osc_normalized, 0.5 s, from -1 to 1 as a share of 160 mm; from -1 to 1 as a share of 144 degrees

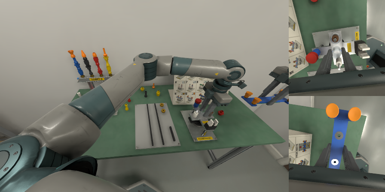R 767 -388 197, 0 0 -100, -86 -50 0, 37. L 606 -113 127, 0 0 -100, -86 -51 0, 31. Base. Head 26 42. Camera 133 34 579, 66 33 -67, 44 -90 0

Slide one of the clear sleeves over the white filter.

[0.000, 0.000, 0.000, 0.000, 0.000, 0.000, 0.60, -0.088, 0.139, 0.335, 0.000, 0.000, 0.000, 0.61, 0.000, 0.000, 0.000, 0.000, 0.000]
